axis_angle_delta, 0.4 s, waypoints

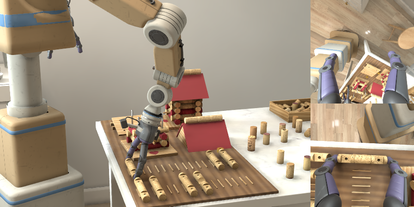R 189 -318 26, -34 14 -93, 39 92 0, 118, tips 0 -67 146, 0 68 147. L 299 301 270, 0 0 -100, 98 18 0, 126, tips 0 75 146, 0 -74 147. Base. Camera -611 -1517 658, 57 77 -29, 80 -60 -1

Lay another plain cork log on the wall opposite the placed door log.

right position: 0.0 -0.1 0.1; rotation: 0.58 -0.78 0.24 0.9; gripper: 9.9; thumb: 0.0 3.2 0.3; index: 0.0 -5.0 0.0
left position: 0.0 0.0 0.0
base: 0.0 0.0 0.0
